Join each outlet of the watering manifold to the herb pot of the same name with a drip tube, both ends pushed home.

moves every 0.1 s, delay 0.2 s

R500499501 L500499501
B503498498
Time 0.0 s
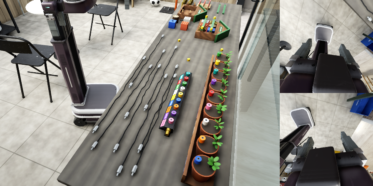C544 R408604463500600501501501400094e405501516 L476625599499600501501501400094e443511620

L499500501 B510494492
B519489485
B529483477
B538477470
B545472464
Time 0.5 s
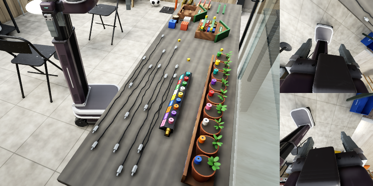C544 R408603460501600501498501400094e407501513 L480625593500600500498500400094e447511616

B550468460
B554465456
B556464454
B557463454
B556464455
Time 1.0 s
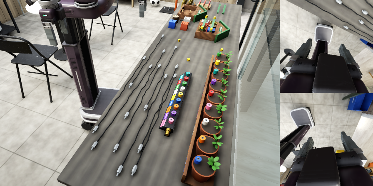C544 R414604441500600501484501401094e419501496 L505625563500600501484501401094e472511593

B553466457
B549469460
B543473465
B536478471
B527484479
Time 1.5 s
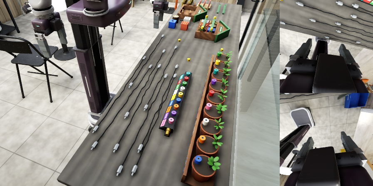C544 R417604420500600501469501405094e430501473 L525625526499600501469501405094e498511560

B517490486
R498498504 B508496494
hold
hold
hold
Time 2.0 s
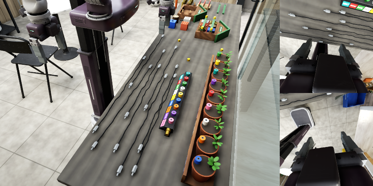C544 R417604412500600501463501407094e434500463 L531625512500600501463501407094e508511545

hold
hold
hold
hold
hold
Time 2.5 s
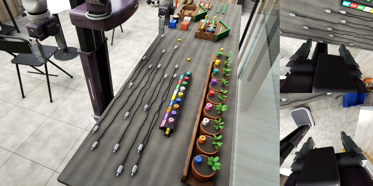C544 R417604412500600501463501407094e434501463 L531625512500600501463501407094e508511545

hold
hold
R509505502500496502460 L502503505502504501460
R518511503500491505460 L505508509505509502460
R527516505500487508460 L508512514507513503460
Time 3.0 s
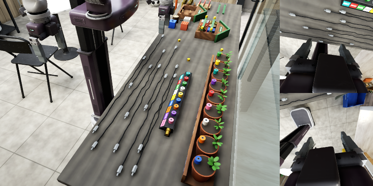C544 R417604413500600501464501407094e434501463 L531625513500600501463501407094e508511545

R532520506500485510472 L509514516508515503500
R535521506500483510500 L510515518509516503500
R535521506500483509500 L509515518509517504460
R534522506500483509500 L509515518509517504500
R535523506499483509500 L509515519509517503500
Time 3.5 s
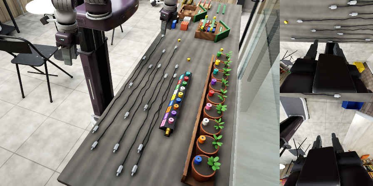C544 R432614415484599499489497401036e443502460 L535632520495599516440510421040e514516541

R536523506498483509500 L510515519509517503500
R537523507498483509500 L510516519509517503500
R537523507498483508500 L510516519509517503500
R537524506497483508500 L510516519509517503500
R538525506496483507500 L510515519509516503500
